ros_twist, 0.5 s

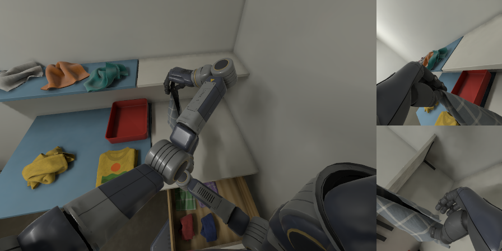R 522 -64 925, 93 36 0, 36 -93 0, 36, tips 15 21 124, 21 73 125, 4 73 125, -13 74 122, -28 76 109. L 593 -36 1118, 21 44 -87, -60 -65 -47, 0, tips 14 -46 123, 23 -52 126, 3 -52 128, -13 -47 122, -27 -49 110. Base. Head -10 52. Camera 112 -19 1491, 60 -10 -79, -17 -98 0

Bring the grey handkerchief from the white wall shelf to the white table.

right_twist: {linear: {x: 0.040, y: 0.004, z: 0.000}, angular: {x: 0.00, y: 0.00, z: -0.01}}
right_gripper: {position: 0.037}
right_thumb: {thumb_x: 0.000, thumb_y: 0.000, thumb_z: 0.000}
right_index: {index_x: 0.000, index_y: 0.000, index_z: 0.000}
right_middle: {middle_x: 0.000, middle_y: 0.000, middle_z: 0.000}
right_ring: {ring_x: 0.000, ring_y: 0.000, ring_z: 0.000}
right_little: {little_x: 0.000, little_y: 0.000, little_z: 0.000}
left_twist: {linear: {x: 0.000, y: 0.000, z: 0.000}, angular: {x: 0.00, y: 0.00, z: 0.00}}
left_gripper: {position: 0.000}
left_thumb: {thumb_x: 0.000, thumb_y: 0.000, thumb_z: 0.000}
left_index: {index_x: 0.000, index_y: 0.000, index_z: 0.000}
left_middle: {middle_x: 0.000, middle_y: 0.000, middle_z: 0.000}
left_ring: {ring_x: 0.000, ring_y: 0.000, ring_z: 0.000}
left_little: {little_x: 0.000, little_y: 0.000, little_z: 0.000}
cmd_vel: {linear: {x: 0.000, y: 0.000}, angular: {z: 0.000}}
head: {pan: 0.00, tilt: 0.00}
